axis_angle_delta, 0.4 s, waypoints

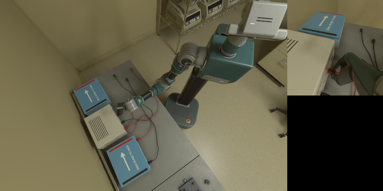R 399 -526 49, 51 -14 -85, -66 -70 -29, 1, tips 14 36 123, 16 59 126, 7 45 62, -10 43 56, -22 42 51. Base. Camera 584 -217 1077, -35 -16 -92, -31 95 -5

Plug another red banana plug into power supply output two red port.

position: 0.6 -0.3 0.1; rotation: -0.81 0.59 0.04 7.9; gripper: 0.0; thumb: 0.8 2.2 -0.9; index: 0.5 -2.6 -1.2; middle: 0.0 0.0 0.1; ring: 0.0 0.0 0.0; little: 0.1 -0.1 0.1
base: 0.0 0.0 0.0
